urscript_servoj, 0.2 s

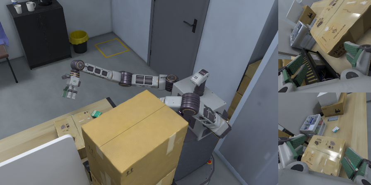R joints 86 39 -31 49 -102 88 10, 795 -426 319, 59 50 -64, 8 -82 -57, 112. L joints 142 -13 -134 87 -89 44 64, 660 -151 173, 79 -4 -61, -40 -80 -46, 112. Torso joints 125. Camera 1049 777 1468, -41 -60 -68, -84 54 3
servoj([1.4956, 0.6866, -0.5377, 0.8519, -1.7736, 1.5328, 0.1739]) # right
rq_move(0) # right
servoj([2.4753, -0.2321, -2.3351, 1.5228, -1.5534, 0.7650, 1.1098]) # left
rq_move(0) # left
set_torso([0.125])

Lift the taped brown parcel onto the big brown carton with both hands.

servoj([1.5122, 0.6756, -0.5339, 0.8340, -1.7849, 1.5423, 0.1710]) # right
servoj([2.4812, -0.2271, -2.3297, 1.5193, -1.5417, 0.7695, 1.0942]) # left
set_torso([0.102])
